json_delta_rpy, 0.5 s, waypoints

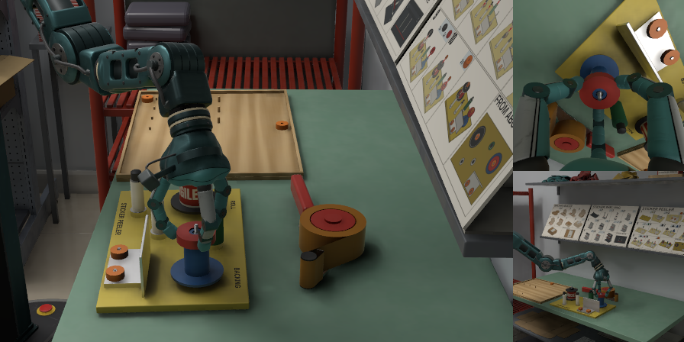R 590 -297 99, 0 0 -100, -68 74 0, 50, tips 0 -31 151, 30 17 151, -29 17 151. Base. Camera 1012 -1201 688, -31 84 -44, 94 35 1

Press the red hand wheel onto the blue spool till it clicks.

{"arm": {"position": {"x": 0.2, "y": -0.2, "z": -4.2}, "grip": 0.21, "thumb": {"thumb_x": 0.0, "thumb_y": 2.9, "thumb_z": -1.0}, "index": {"index_x": -5.0, "index_y": -3.0, "index_z": -1.0}, "middle": {"middle_x": 4.9, "middle_y": -3.0, "middle_z": -1.0}}, "base": {"forward": -0.1, "left": 0.0, "turn_left": 0.0}}
